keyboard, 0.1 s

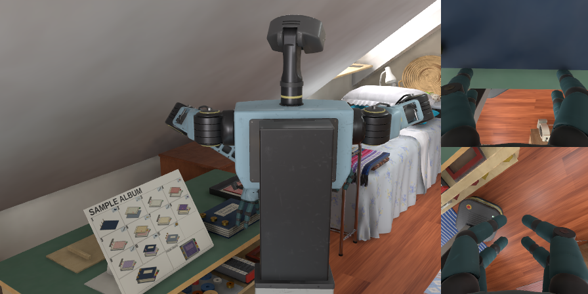R 435 710 1780, 0 100 0, 93 0 36, 20, tips 19 -18 131, 19 18 131, -19 18 131, -19 -18 131. L 96 802 1706, 0 100 0, 63 0 78, 112, tips 18 66 131, 19 -66 131, -19 -66 131, -19 66 131. Base. Camera 850, -1 29 96, 100 3 0

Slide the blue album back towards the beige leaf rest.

L> a16 w7
